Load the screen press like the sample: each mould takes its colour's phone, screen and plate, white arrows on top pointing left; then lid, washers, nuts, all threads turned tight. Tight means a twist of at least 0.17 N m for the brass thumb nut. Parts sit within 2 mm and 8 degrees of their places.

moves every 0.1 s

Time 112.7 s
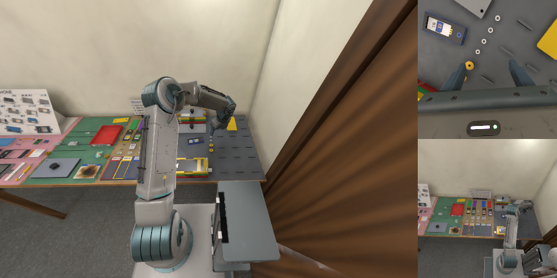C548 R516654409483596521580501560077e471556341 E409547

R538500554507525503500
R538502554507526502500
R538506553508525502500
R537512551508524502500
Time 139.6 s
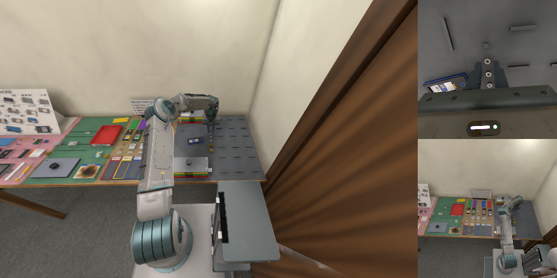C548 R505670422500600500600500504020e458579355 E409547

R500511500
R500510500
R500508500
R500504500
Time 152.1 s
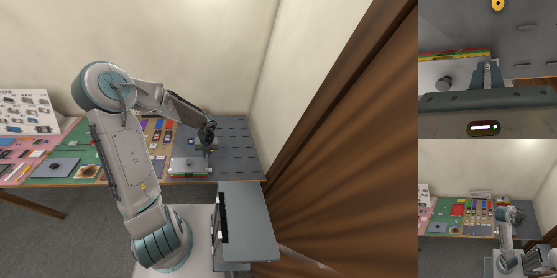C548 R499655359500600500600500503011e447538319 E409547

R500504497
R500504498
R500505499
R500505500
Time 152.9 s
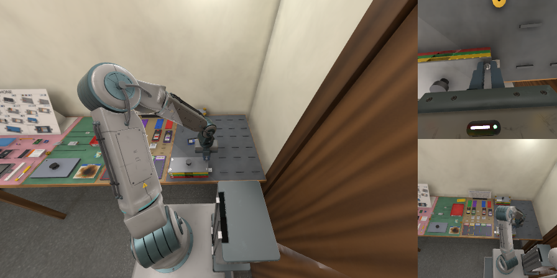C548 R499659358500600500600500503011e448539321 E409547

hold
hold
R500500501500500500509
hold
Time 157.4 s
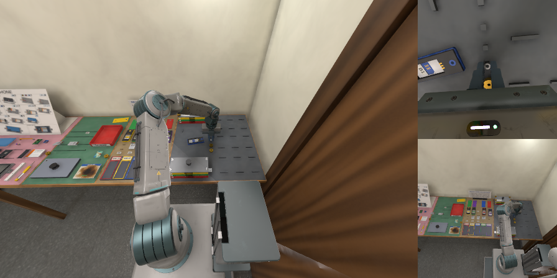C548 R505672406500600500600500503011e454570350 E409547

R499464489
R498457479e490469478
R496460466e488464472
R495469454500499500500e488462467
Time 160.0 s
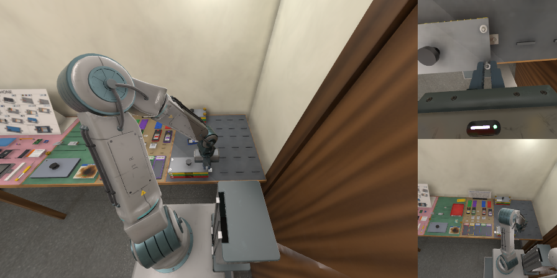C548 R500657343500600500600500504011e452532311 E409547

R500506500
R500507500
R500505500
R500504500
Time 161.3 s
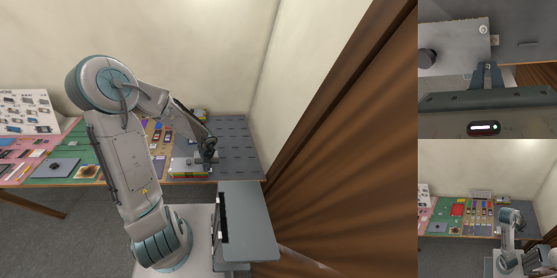C548 R500659343500600500600500504019e452533313 E409547

hold
hold
R500496501
R501486502
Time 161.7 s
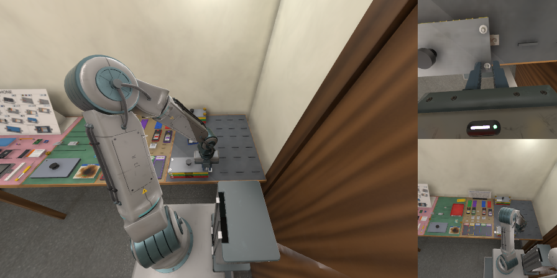C548 R500659343500600500600500504020e452533312 E409547

R501478510500497500511
R505478531500489500500
R508483551500481500500
R510492561500478499500
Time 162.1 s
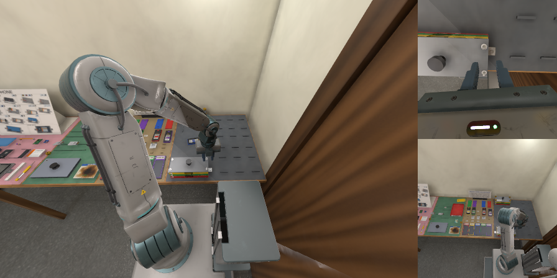C548 R501651352500600500599500515031e451533313 E409547

R510502562500478500500e504524539
R509514558500479500500e507530543
R508526550501482500500
R505533533501488500500
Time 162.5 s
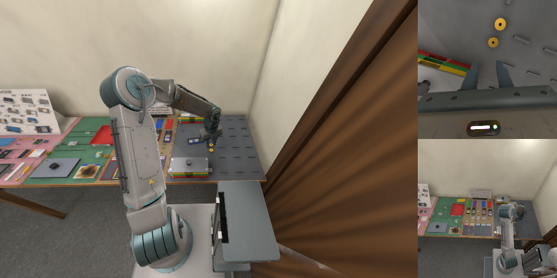C548 R505655379500600499588500548031e454545330 E409547

R503533518501494500500
R501526507501497500500
R500517502
hold
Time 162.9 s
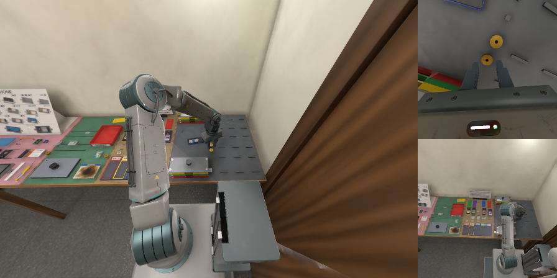C548 R506666385500600500585500553031e457552337 E409547

R500502500
hold
hold
R500506500
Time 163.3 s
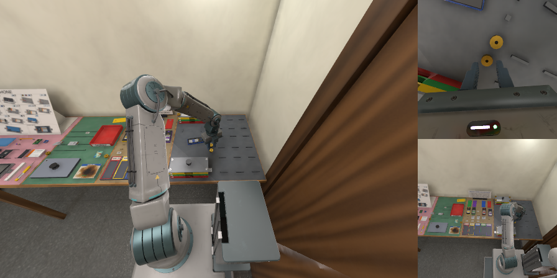C548 R506667385500600500585500553031e457552337 E409547

R500512500
R500515499
R500514499
R500512500
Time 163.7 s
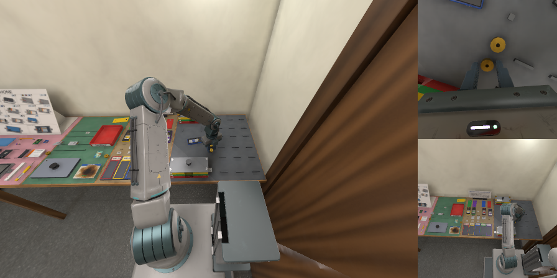C548 R506673385500600500585500553031e458555340 E409547

R500510500
R500506500
hold
hold
hold
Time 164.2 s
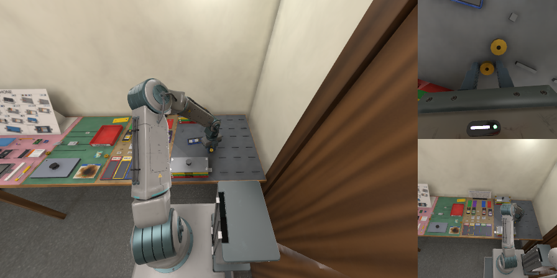C548 R506675385500600500585500553031e459556341 E409547

R500499500500500500485
hold
R500500500
hold
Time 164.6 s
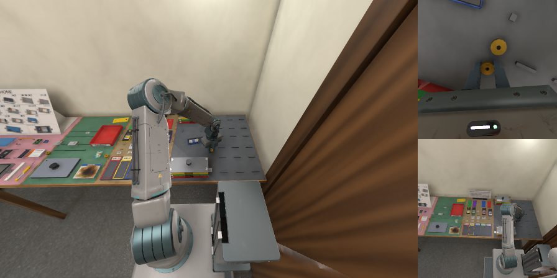C548 R506675385500600500585500553022e459556341 E409547

R500494500
R499484499
R495470497500495500500e491483485
R489456494500487500500e488474475
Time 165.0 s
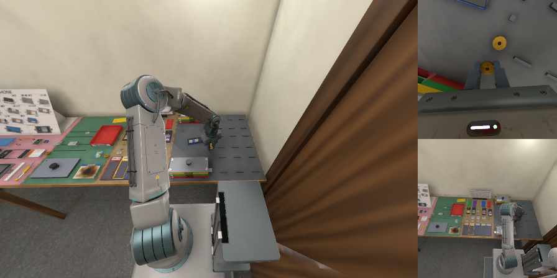C548 R505666384500600500582500558022e457552338 E409547

R479453489500476500500
R468460482499464500500
R461471479499455500500
R458482478500452500500
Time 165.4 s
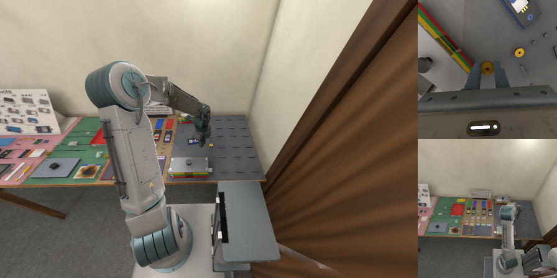C548 R491651376500600500538500592022e454538321 E409547

R458491477500452500500
R457496477500451500500
R457499478500451500500
R458500478500452500500
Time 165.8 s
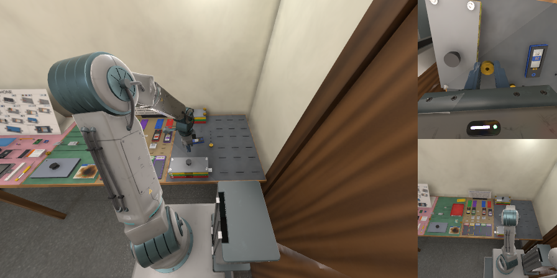C548 R472650366500600500467500594022e455530307 E409547

R459501478500453500500
R460502478500454500500
R464503481500459500500
R470503484500466500500
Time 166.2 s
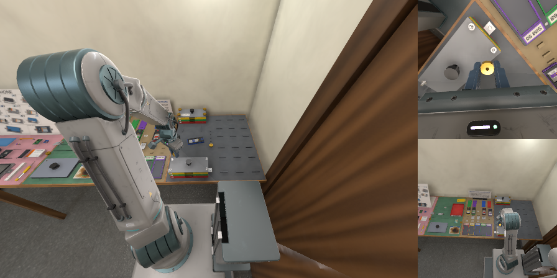C548 R458650359501600500420500560022e455526299 E409547

R479504488500475500500
R487506492500484500500
R492505497500492501500
R497503499499497501500
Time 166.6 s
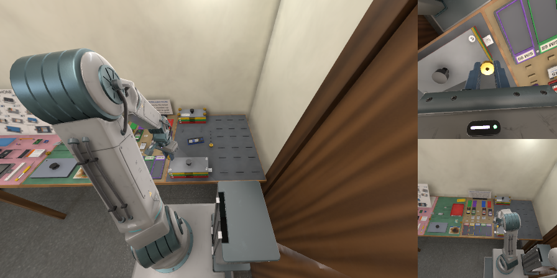C548 R451653355500600500407500536022e455526298 E409547

hold
hold
R500499500
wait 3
R500501500
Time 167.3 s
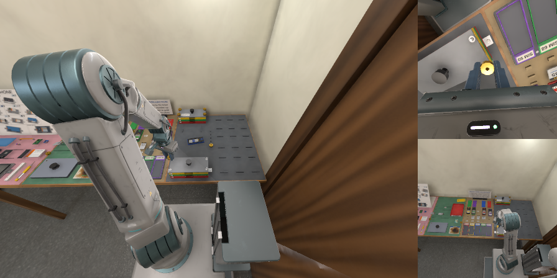C548 R451653355500600500407500536022e454526298 E409547

R501502502
R502503503
R502503504
R501503504
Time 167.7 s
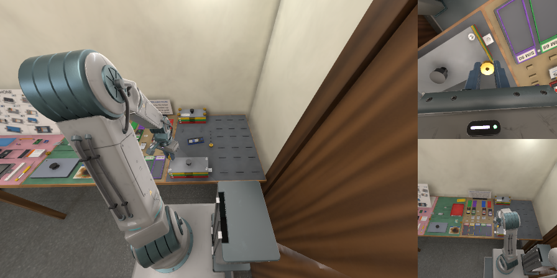C548 R452654356500600500407500536022e454527300 E409547

R501503504501500499500
R501503504
R501504503
R501504502
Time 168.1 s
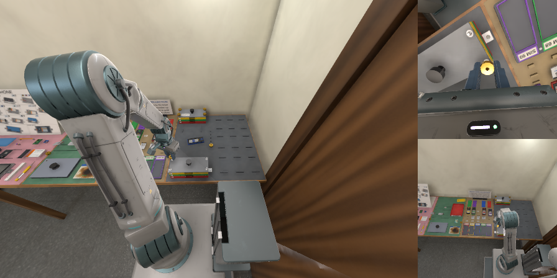C548 R452655357501600500407500536022e453528302 E409547

R501504500
R500505499
R500505500e495503504
R500505501
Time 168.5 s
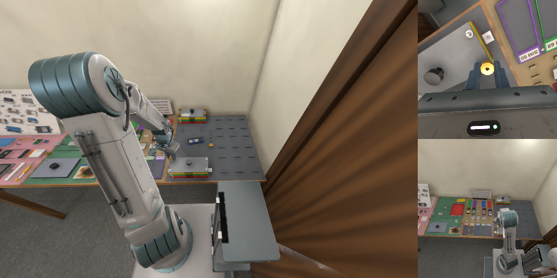C548 R452658357501600500407500536022e452529304 E409547

R500505500
R500500500
hold
hold
hold
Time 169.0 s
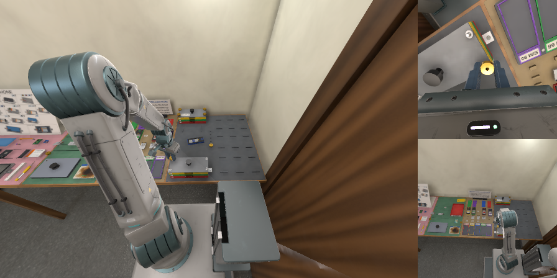C548 R452658357501600500407500536022e452529304 E409547

hold
hold
R500500500500523501500
R500500500500546501500
R500500500500556500500
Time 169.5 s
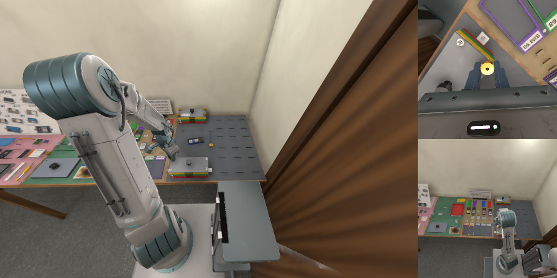C548 R452658357500600500431500572022e450529304 E409547

R500500500500556500500
R500500500500556500500
R500500500500556500500e482504498
R500500500500556501500
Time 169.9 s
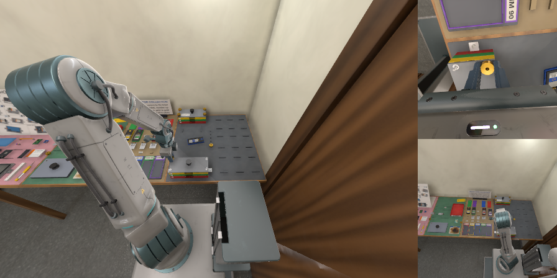C548 R452658357501600500507500600022e444530303 E409547

R500500500500556501500
R500500500500556500500
R500500500500556500500e477507498
R500500500500556500500
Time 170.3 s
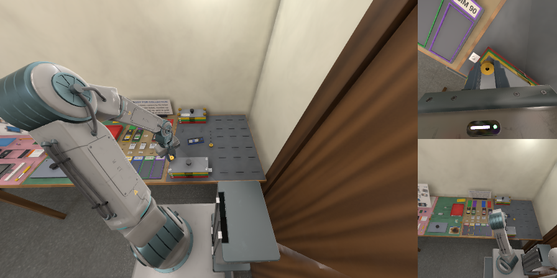C548 R452658357500600500579499561022e435533302 E409547

R500500500500556500500
R500500500500556501500
R500500500500556501500e475513499
R500500500500556500500
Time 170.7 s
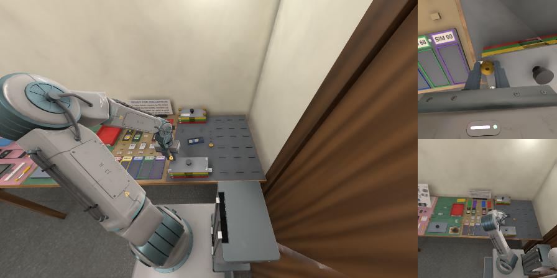C548 R452658357500600500598500483022e425537301 E409547

R500501500500556500500
R500501500500556500500
R500501500500556500500e473519500
R500501500500556501500
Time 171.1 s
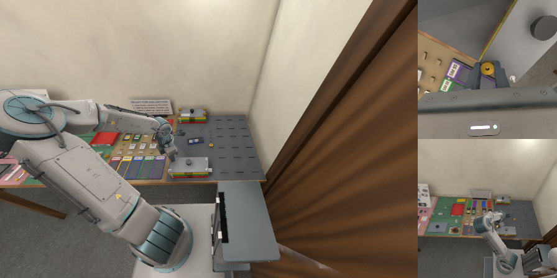C548 R452658358500600500562500421022e414544300 E409547

R500501500500556500500
R500501500500556500500e474524500
R500501500500556500500
R500501500500556500500
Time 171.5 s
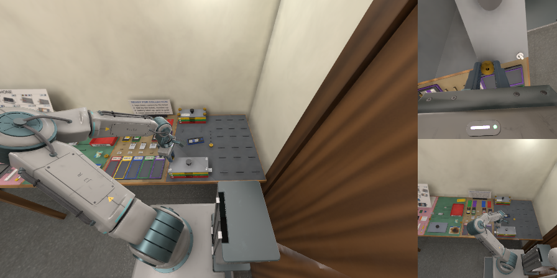C548 R452658358500600500473501404022e403553300 E409547

R500501500500556500500e479524501
R500501500500556500500
R500501500500553500500
R500501500500533500500e490515502
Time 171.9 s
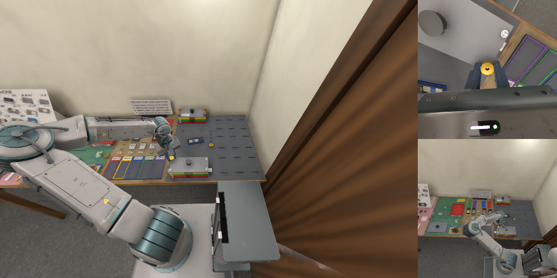C548 R452658358501600500413501450022e396562301 E409547

R500502500500509500511
R500502500500479500500
R501502500500456500500
R501500499500445500500e518478499
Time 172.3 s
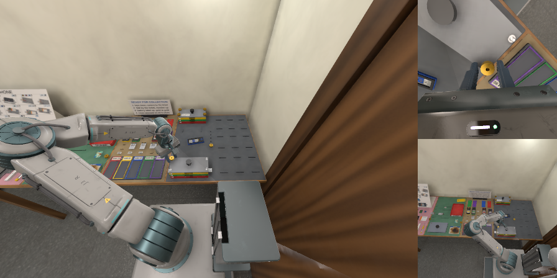C548 R452658358500600501439501421033e397560301 E409547

R500499499500443500500
R499499500500444500500
R500499500500444500500e521479500
R500500500500444500500
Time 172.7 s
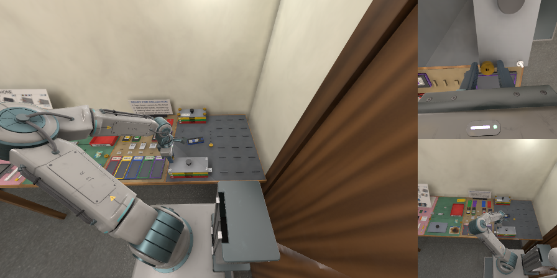C548 R452658357500600500518500402033e406550300 E409547

R500500500500444500500
R500499500500444500500
R501499500500444499500
R500500500500444499500e524484501
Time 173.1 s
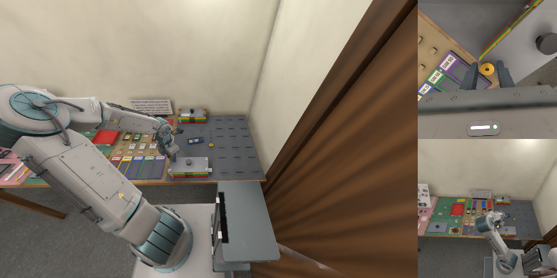C548 R452658358500600500579500438033e417541301 E409547

R500500500500444500500
R500499500500444500500
R500499500500444500500e523488501
R500500500500444500500
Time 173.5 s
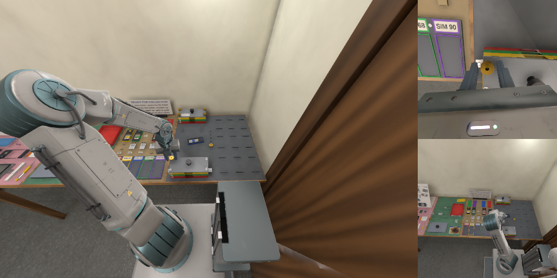C548 R452658358500600500596500528033e428536302 E409547

R500500501500444500500
R500499500500444500500
R500499500500444500500
R500500500500444500500
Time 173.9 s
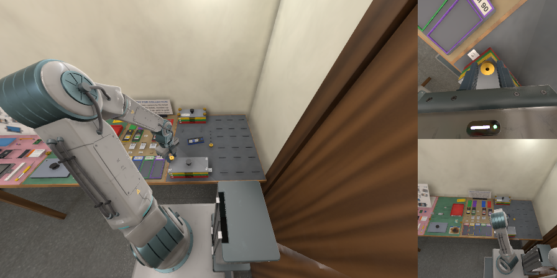C548 R452658358500600500544500590033e438532303 E409547

R500500500501444500500e515496501
R500500500501444500500
R499500499500444499500
R500500500500444499500
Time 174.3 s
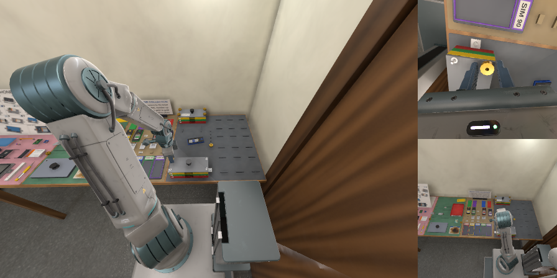C548 R452658357501600500463500593033e445530303 E409547

R500500500500444500500
R500499500500444500500
R500499500500448500500
R500500500500467500500
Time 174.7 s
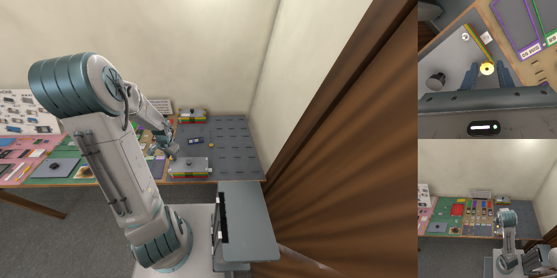C548 R452658358500600500408500540033e451529304 E409547

hold
R500500500
hold
R500500500500504500482
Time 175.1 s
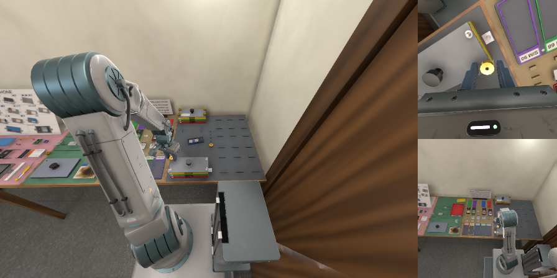C548 R452658358500600500407500537031e452529304 E409547

R500500500500523500500
R500500500500544500500
R500500500500554500500e484502498
R499500500500556500500
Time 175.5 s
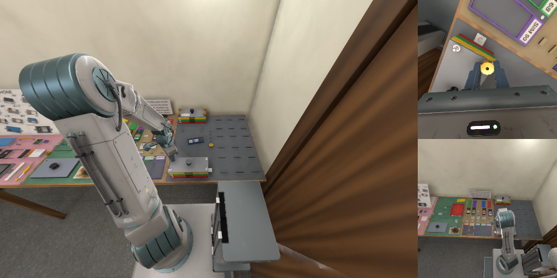C548 R452658358500600500447500585022e448529304 E409547

R499500500500556500504
R499500500500556501500
R499500500500557501500
R499500500500557500500e480506498
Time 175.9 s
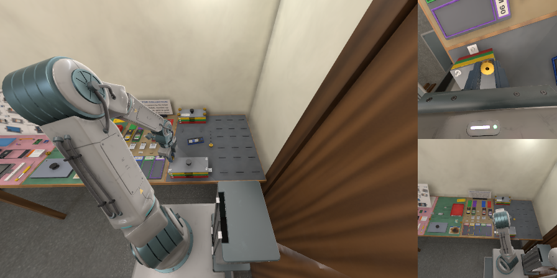C548 R452658357500600500528500596022e442531303 E409547

R499500500500556500500
R499500500500556500500
R500500501500556501500e477508498
R500500501500556501500
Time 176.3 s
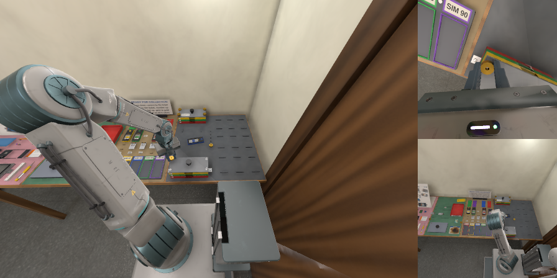C548 R452658357500600500585500553022e432534302 E409547

R500501501500556500500
R500501501500556500500
R500501501500556500500
R500501501500556500500e472516499
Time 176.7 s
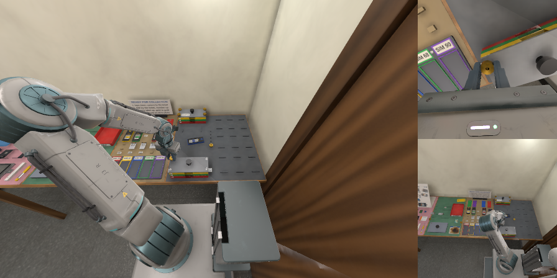C548 R452658357500600500593500463022e422538301 E409547

R500501500500556500500
R500501500500556500500
R500501500500556500500e473521500
R500501500500556500500
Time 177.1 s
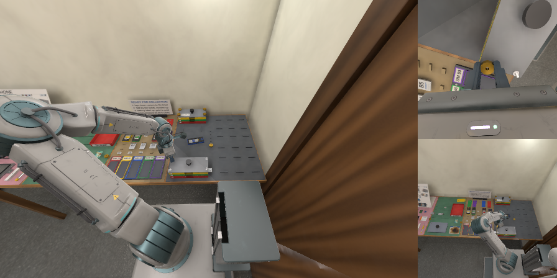C548 R452658357500600500535500406022e411546300 E409547

R501501500500557500500
R501501500500557500500e477524501
R501501500500556500500
R501501500500556500500
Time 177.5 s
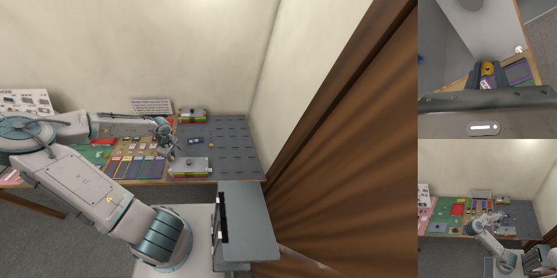C548 R452658358500600500454500411022e401556300 E409547

R501501500500556500500e481524502
R501501500500552500500
R501502499500533500500
R501502499500509500511
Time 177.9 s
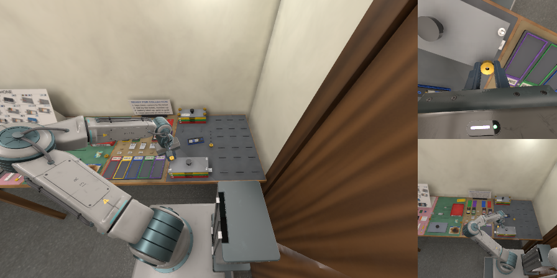C548 R452658358500600501412500453022e395564301 E409547

R501502499500479500500e504494500
R500501500500455500500
R500500500500445500500
R500500500500444500500e518478499
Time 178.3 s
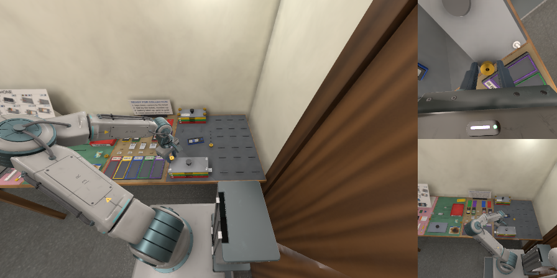C548 R452658358500600500457500410033e399558301 E409547

R500500500500444500500
R500499500500444500500
R500499500500444500500
R500500500500444500500e522480500
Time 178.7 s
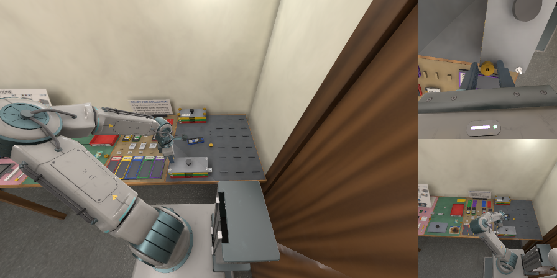C548 R452658358500600500528500404033e409548301 E409547

R500500500500443500500
R500499500500443500500
R500499500500444500500
R500500500501444500500e523485500
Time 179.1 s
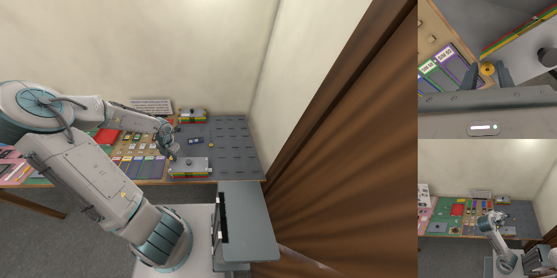C548 R452658358500600500594500466033e420540301 E409547

R500500500501444500500
R500499500500444499500
R500499500500444499500
R500500500500444500500
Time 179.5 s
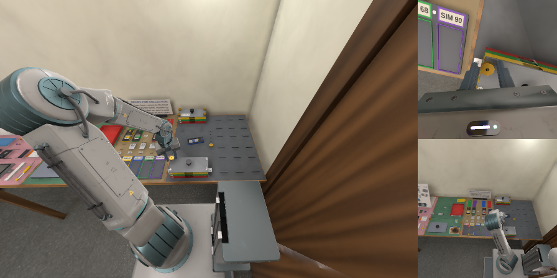C548 R452658358500600500588500547033e430535302 E409547

R500500500500444500500
R500500500500444500500
R500499500500444500500
R500499500500444500500e515495501
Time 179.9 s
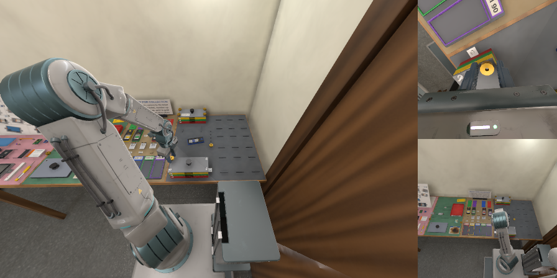C548 R452658358500600500524500597033e440531303 E409547

R500500500500445500500
R499500500501445499500
R501500500501444500500
R501500499500444500500
